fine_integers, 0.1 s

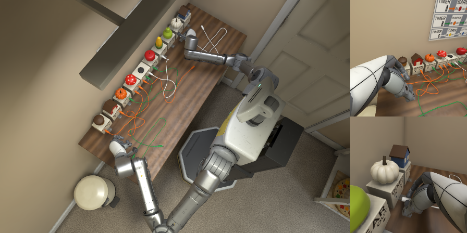R 657 -478 32, 50 0 -86, -1 -100 0, 0, tips 18 38 122, 20 59 123, 7 49 67, -11 47 59. L 520 337 202, 0 -54 -84, -100 0 0, 5, tips 17 -36 122, 18 -66 124, 7 -47 80, -11 -44 72. Base. Camera 220 455 1513, 11 -27 -96, -84 -54 6
65684,-47772,3152,30315,-76,8169,46,1759,3773,12176,2014,5941,12333,713,4936,6668,-1077,4723,5946,51972,33654,20200,18989,-18903,5608,476,1724,-3568,12197,1824,-6644,12399,666,-4685,7967,-1074,-4373,7155,0,0,0

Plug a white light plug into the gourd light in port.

65797,-47793,3122,30300,-152,8226,0,1864,4705,11781,2125,5093,11899,716,4940,6656,-1075,4727,5939,51978,33661,20198,18995,-18913,5605,439,1756,-3560,12195,1851,-6572,12386,652,-4711,8006,-1074,-4370,7125,2,1,-1
